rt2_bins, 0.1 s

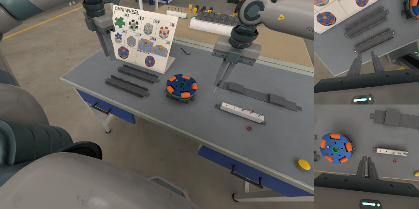R 584 -15 156, 0 -1 -100, -3 -100 1, 8. L 510 476 183, 0 0 -100, -30 -95 0, 35. Base. Camera 122 36 525, 54 27 -80, 45 -89 0

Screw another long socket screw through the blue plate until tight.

0 125 147 128 128 128 166 254 128 128 128 128 128 128 186 128 128 128
